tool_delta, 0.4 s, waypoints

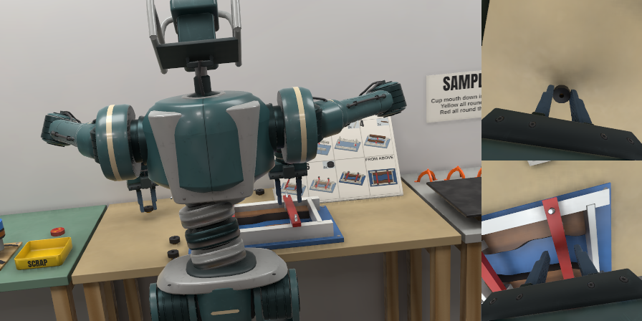R 94 565 1581, 0 100 0, 100 0 5, 47. L -363 609 1746, 0 100 0, 95 0 31, 31. Base. Camera 1550, -2 26 96, 100 9 0

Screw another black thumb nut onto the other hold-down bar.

R558477458498491451500 L429532429500499477469 B500500500
